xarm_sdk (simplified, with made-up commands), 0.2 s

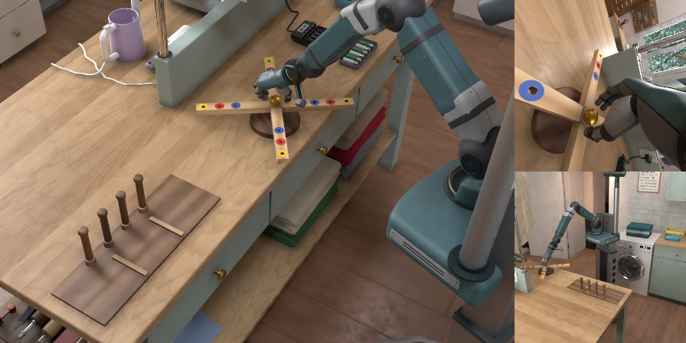R 699 3 96, 21 -36 -91, 86 50 0, 47, tips 15 15 125, 23 78 126, 6 77 125. Camera -441 1053 1358, 53 -46 -71, -65 -76 1
arm.set_servo_cartesian([699.1, 2.6, 96.5, 180.0, 24.9, 120.2])
arm.set_gripper_position(414)
arm.move_thumb(15.1, 15.5, 124.7)
arm.move_index(23.5, 77.6, 125.6)
arm.move_middle(6.4, 76.8, 125.3)

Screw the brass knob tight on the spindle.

arm.set_servo_cartesian([699.2, 2.6, 89.4, 180.0, 25.2, 120.2])
arm.set_gripper_position(301)
arm.move_thumb(15.1, 19.5, 124.7)
arm.move_index(23.5, 72.6, 125.6)
arm.move_middle(6.4, 71.8, 125.3)
